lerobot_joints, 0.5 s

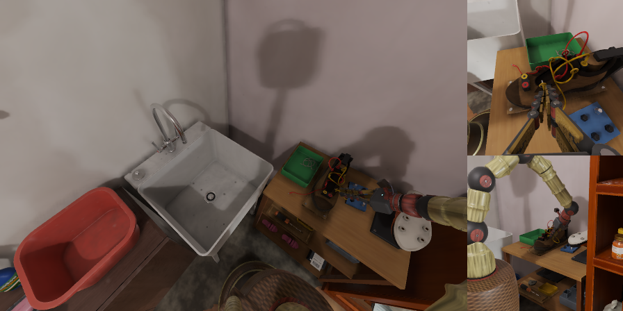R joints 16 17 33 93 53 55 47, 599 29 106, 13 64 -76, 98 -19 1, 2. Torso joints 159. Base. Head 39 54. Camera 35 236 842, 46 37 -81, 62 -78 0
{"j1.pos": 15.7, "j2.pos": 16.6, "j3.pos": 32.7, "j4.pos": 92.7, "j5.pos": 52.6, "j6.pos": 55.1, "j7.pos": 47.4, "grip.pos": 1, "t1.pos": 159.5, "forward.pos": 0.0, "left.pos": 0.0, "turn_left.pos": 0.0, "pan.pos": 38.6, "tilt.pos": 53.9}

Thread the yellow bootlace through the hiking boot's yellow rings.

{"j1.pos": 19.6, "j2.pos": 20.2, "j3.pos": 35.5, "j4.pos": 90.6, "j5.pos": 62.3, "j6.pos": 64.1, "j7.pos": 36.4, "grip.pos": 0, "t1.pos": 159.5, "forward.pos": -0.1, "left.pos": 0.1, "turn_left.pos": 0.0, "pan.pos": 38.5, "tilt.pos": 53.9}
